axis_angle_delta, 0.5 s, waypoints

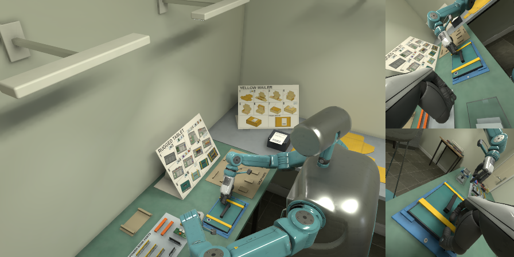R 455 -45 13, -3 0 -100, -2 100 0, 10, tips 18 29 106, 18 64 107, 6 43 72. L 458 224 71, 0 0 -100, -42 91 0, 0, tips 21 -44 80, 17 -48 125, 6 -44 75. Base. Camera 17 927 1145, 46 -70 -55, -84 -54 -2

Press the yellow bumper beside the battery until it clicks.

right position: 0.0 -0.2 2.0; rotation: -0.01 0.00 -1.00 0.7; gripper: 1.1; thumb: -0.1 -0.3 0.0; index: -0.1 0.3 0.0; middle: 0.0 0.0 0.2
left position: -0.3 -2.4 -0.1; rotation: -0.13 -0.09 0.99 1.5; thumb: 0.0 0.0 0.0; index: 0.0 0.0 0.0; middle: 0.0 0.0 0.0
base: 0.0 0.0 0.0
